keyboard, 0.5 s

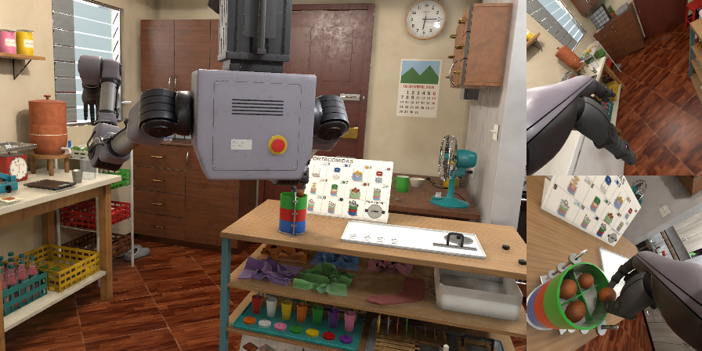R 166 393 1888, 22 95 -22, 85 -7 53, 12, tips 15 27 124, 22 63 125, 5 45 66, -12 42 59, -27 39 53. L -575 143 1688, 0 100 0, 22 0 -98, 96, tips 15 12 123, 26 -105 124, 5 -106 125, -16 -106 122, -40 -102 103. Base. Camera 1357, 1 18 98, 100 -4 0

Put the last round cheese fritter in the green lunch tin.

R> d1 f34 x12
